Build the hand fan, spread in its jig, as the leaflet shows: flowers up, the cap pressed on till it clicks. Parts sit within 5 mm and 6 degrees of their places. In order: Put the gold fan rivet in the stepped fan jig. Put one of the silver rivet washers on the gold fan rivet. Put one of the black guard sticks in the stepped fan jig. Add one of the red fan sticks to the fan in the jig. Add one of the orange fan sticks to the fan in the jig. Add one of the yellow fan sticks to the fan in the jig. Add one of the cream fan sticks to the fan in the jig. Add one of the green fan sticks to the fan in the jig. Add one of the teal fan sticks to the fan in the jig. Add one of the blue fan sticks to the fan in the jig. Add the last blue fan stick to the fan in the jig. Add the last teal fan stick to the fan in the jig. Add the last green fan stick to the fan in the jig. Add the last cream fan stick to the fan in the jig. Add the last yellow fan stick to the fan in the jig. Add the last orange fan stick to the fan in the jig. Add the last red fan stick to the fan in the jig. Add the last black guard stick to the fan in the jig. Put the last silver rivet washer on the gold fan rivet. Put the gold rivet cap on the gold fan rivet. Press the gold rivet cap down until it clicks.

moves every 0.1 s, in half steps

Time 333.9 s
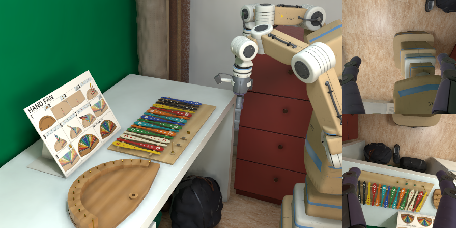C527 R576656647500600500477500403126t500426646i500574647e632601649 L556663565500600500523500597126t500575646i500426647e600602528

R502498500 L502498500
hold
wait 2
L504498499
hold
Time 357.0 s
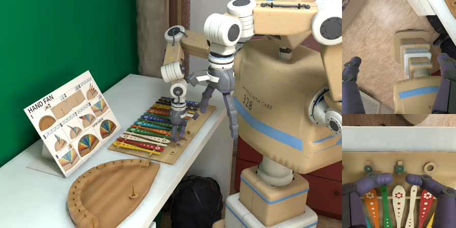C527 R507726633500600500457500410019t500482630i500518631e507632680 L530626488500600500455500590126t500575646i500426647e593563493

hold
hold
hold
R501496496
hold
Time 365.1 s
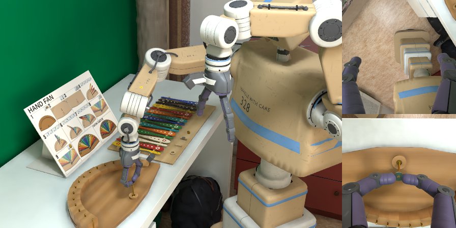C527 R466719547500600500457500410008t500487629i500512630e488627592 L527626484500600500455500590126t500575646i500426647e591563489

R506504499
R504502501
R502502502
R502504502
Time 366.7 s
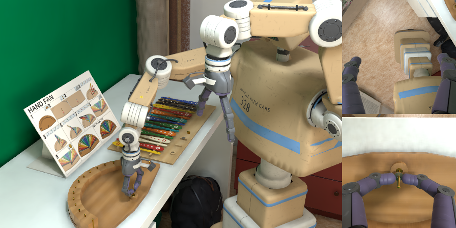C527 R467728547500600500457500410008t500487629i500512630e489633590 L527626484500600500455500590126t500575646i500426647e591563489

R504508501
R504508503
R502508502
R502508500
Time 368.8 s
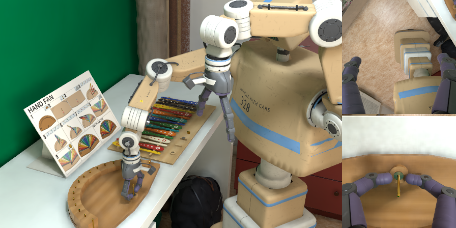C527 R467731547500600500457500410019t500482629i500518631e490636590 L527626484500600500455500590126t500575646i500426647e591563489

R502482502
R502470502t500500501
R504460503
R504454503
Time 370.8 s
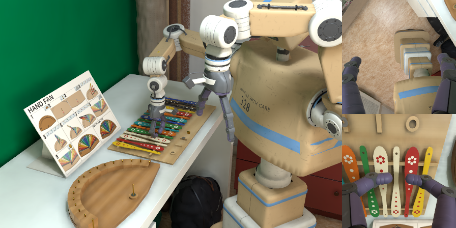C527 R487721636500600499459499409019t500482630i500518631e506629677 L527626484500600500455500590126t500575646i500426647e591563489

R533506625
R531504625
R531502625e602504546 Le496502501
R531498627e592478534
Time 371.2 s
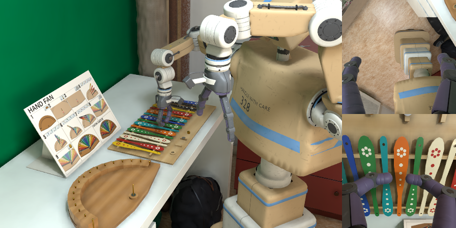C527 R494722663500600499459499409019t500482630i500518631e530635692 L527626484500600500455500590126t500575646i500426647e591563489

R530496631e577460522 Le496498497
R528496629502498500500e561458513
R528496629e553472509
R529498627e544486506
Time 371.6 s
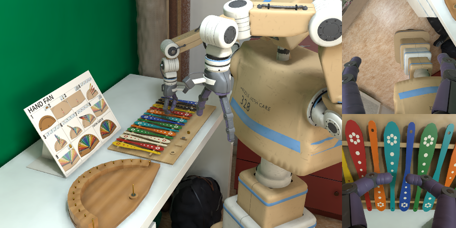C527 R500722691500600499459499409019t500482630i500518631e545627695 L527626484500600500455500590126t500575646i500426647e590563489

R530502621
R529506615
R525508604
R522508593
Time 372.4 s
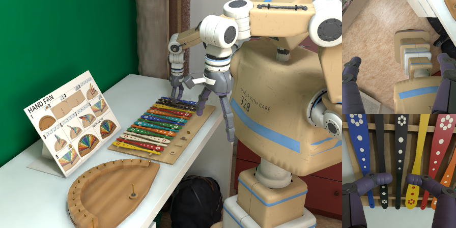C527 R507725724500600500460500408019t500482630i500518631e545626695 L527626484500600500455500590126t500575646i500426647e590563489

R504496501500500500500
hold
hold
R500504498
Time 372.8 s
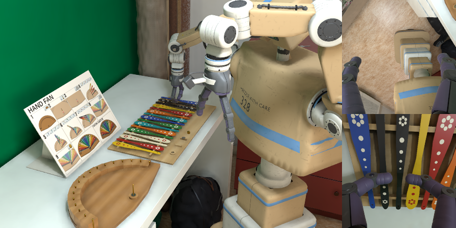C527 R507726724500600500460500408019t500482630i500518631e545626695 L527626484500600500455500590126t500575646i500426647e590563489

R500510498
R499514496
R499518496
R501518496
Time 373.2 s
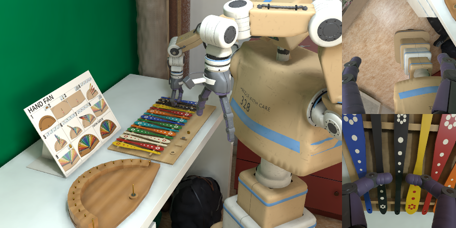C527 R507730724500600500460500408019t500482630i500518631e543628695 L527626484500600500455500590126t500575646i500426647e590563489

R502514498
R502510498
R502506498
R502502498
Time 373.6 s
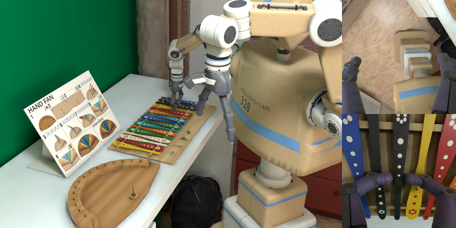C527 R507732723500600500460500408019t500482630i500518631e542629695 L527626484500600500455500590126t500575646i500426647e591563489

hold
hold
Rt500505500i500495500
hold
Ri500495500
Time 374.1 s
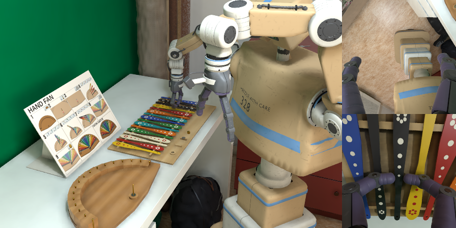C527 R507732723500600500460500408011t500486630i500514631e542629695 L527626484500600500455500590126t500575646i500426647e590563489

Rt500503500i500495500
Rt500503500i500495500
Rt500499499i500499499
Rt500501498i500496497
Ri500495497
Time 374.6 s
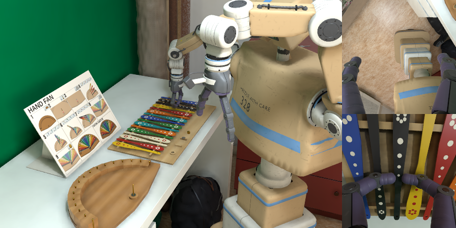C527 R507732723500600500460500408008t500486629i500512630e542629695 L527626484500600500455500590126t500575646i500426647e590563489

Rt500503499i500495498
Rt500504499i500494498
Rt500504498i500494497
Rt500505497i500492496
R502496500t500506497
R502490498i500491495
R500480490500496500500
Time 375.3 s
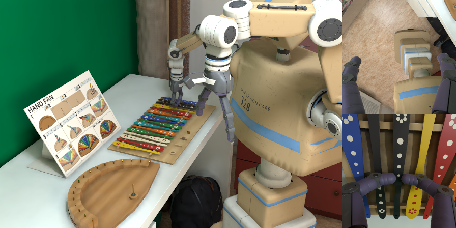C527 R507731723500600500461500408008t500487630i500511631e542629695 L527626484500600500455500590126t500575646i500426647e590563489

R496470475500492500500
R490464450500484500500e526488504
R483460422500474500500
R475464398500464500500
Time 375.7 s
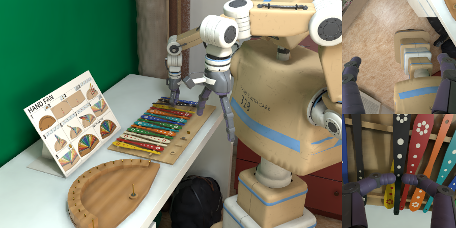C527 R503724711500600500475500403008t500487630i500511631e547626696 L528626484500600500455500590126t500575646i500426647e591562489

R472476383500458500500
R467486375498456500500
R468492369498454500500
R468496367498454500500
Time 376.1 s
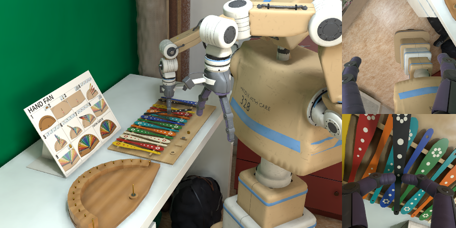C527 R496722684500600501508501400008t500487630i500511631e543625695 L527626484500600500455500590126t500575646i500426647e590563489

R468496367498454500500
R466496366498454500500
R466494368498454500500
R468490369498456500500
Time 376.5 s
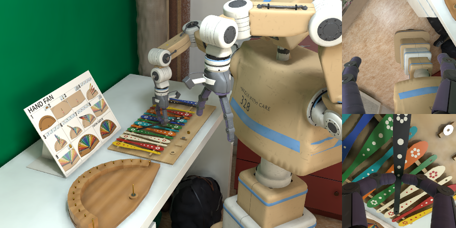C527 R488721656500600500541500409008t500487630i500511631e526629690 L527626484500600500455500590126t500575646i500426647e591563489

R468486369500454500500
R468482371500454500500
R468480369498456500500e397514415
R468478367498456500500e399490401
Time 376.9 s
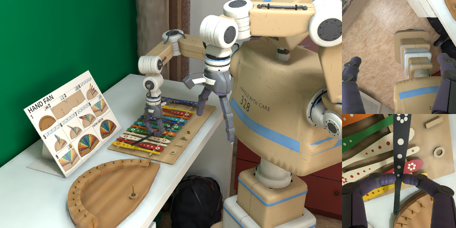C527 R481718628500600500568500427008t500487630i500511631e504634676 L527626484500600500455500590126t500575646i500426647e591563489

R468478371500454500500e408470389
R467480373500454500500e421456381
R469486373498456500500e437450373 Le494498497
R469490377500456502500e453464374
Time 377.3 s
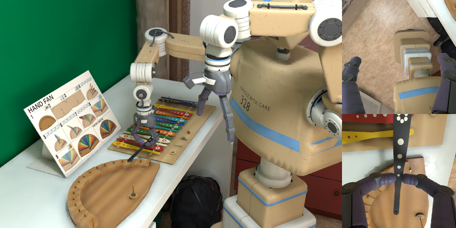C527 R474716601500600500589500454008t500487630i500511631e487626651 L527626484500600500456500590126t500575646i500426647e591562489

R468496379500458502500e464484378
R473500388498462502500
R478502403498466502500
R484502426498474502500
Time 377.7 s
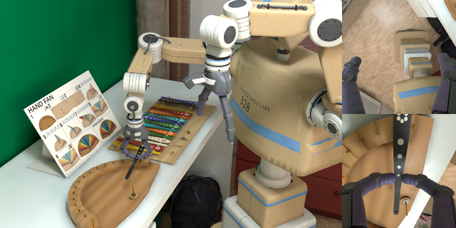C527 R468716578500600500598500479008t500487630i500511631e482624627 L527626484500600500455500590126t500575646i500426647e591562489

R490500450500482500500
R496498475500490502500
hold
R502498498
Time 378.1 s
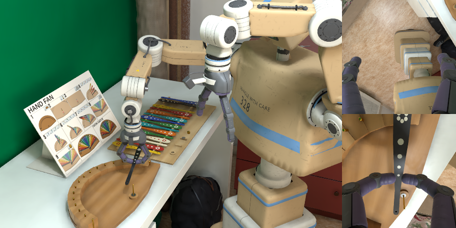C527 R466716573500600500599500486008t500487630i500511631e482624620 L527626484500600500455500590126t500575646i500426647e591562489

hold
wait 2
R504496501
R508496499
R511496498
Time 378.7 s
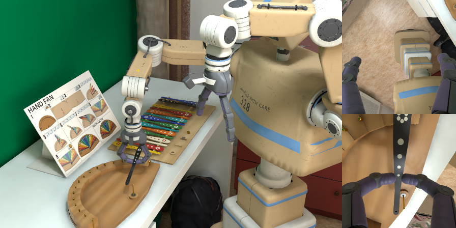C527 R467716573499600500599501486008t500487630i500511631e482624620 L527626484500600500455500590126t500575646i500426647e591562489

R513498498500498500500
R514498498
R515498496
R513498496
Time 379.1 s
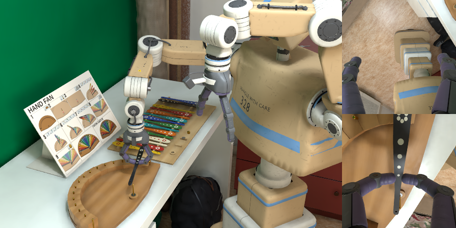C527 R469716573499600500599501486008t500487630i500511631e482624620 L527626484500600500455500590126t500575646i500426647e591562489

R513498496500498500500
R513498498
R508500499
R504504501
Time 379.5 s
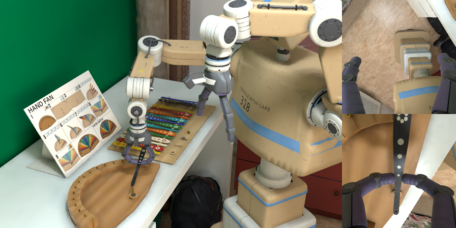C527 R471717572499600500599501487008t500487630i500511631e482625620 L527626484500600500455500590126t500575646i500426647e591562489

R502506500
R502506500
R502508500
R502508500500500500500
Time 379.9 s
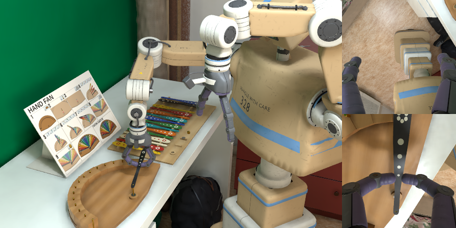C527 R471719572500600500599500487008t500487630i500511631e482626619 L527626484500600500455500590126t500575646i500426647e591562489

R502508500
R502508500
R502510500
R502508500
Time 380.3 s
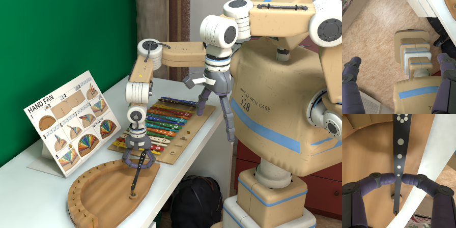C527 R471722572500600500599500487008t500487630i500511631e482627619 L527626484500600500455500590126t500575646i500426647e591562489

R502508500
R504508499
R504508499
R502508500
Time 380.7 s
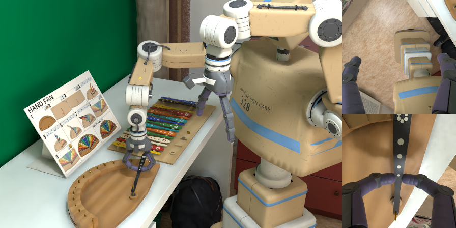C527 R471724572500600500599500487008t500487630i500511631e482629618 L527626484500600500455500590126t500575646i500426647e591562489

R502510500
R502510500
R502508500
R502508500
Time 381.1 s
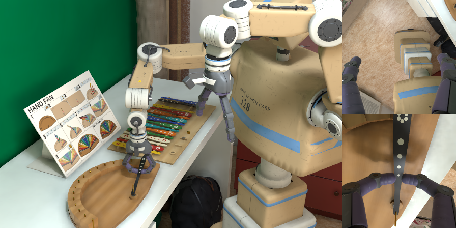C527 R471727572500600500599500487008t500487630i500511631e482631618 L527626484500600500455500590126t500575646i500426647e591562489

R502508500
R504508501
R504508501
R502508500
